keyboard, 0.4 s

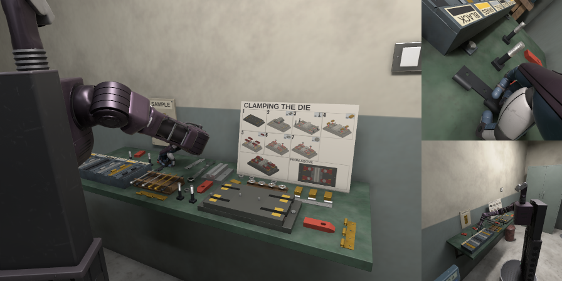R -228 471 1147, -3 100 2, -89 -4 45, 11, tips 15 22 90, 15 56 90, 6 37 62, -8 34 55, -18 33 50. Base. Camera 469, -1 29 96, 100 5 0

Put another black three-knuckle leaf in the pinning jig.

> x6 thumb 0 5 1 index 0 -4 1
